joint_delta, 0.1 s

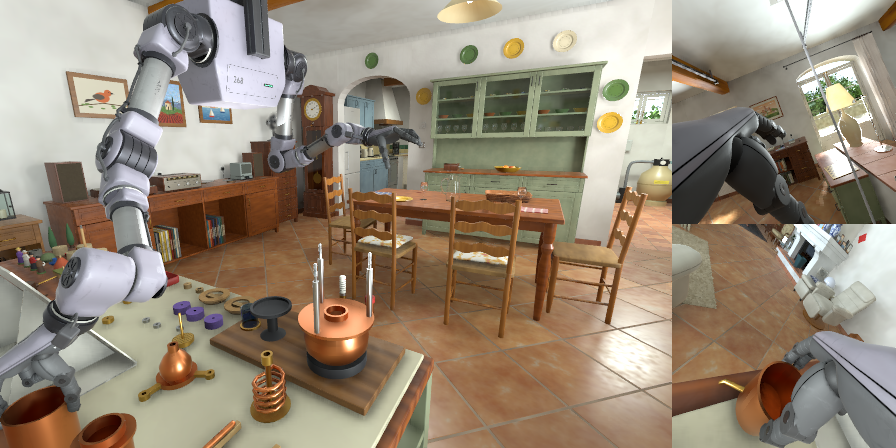R joints 4 31 47 2 -75 125, 242 -660 86, 1 0 -100, -71 -70 -1, 73, tips 14 4 125, 25 91 126, 5 92 125, -11 40 59, -27 38 53. L joints -20 6 135 11 -35 12, 457 249 426, 66 -26 -71, -75 -13 -65, 96, tips 15 12 123, 26 -105 124, 5 -106 125, -16 -106 122, -40 -102 103. Torso joints 706. Base. Camera 836 -771 467, -51 83 -25, 85 52 -1

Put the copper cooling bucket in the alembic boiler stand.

R456529605529442491485t502524499i499488500m500488499r500501498l500500499 L501499500500500499500 B500500500
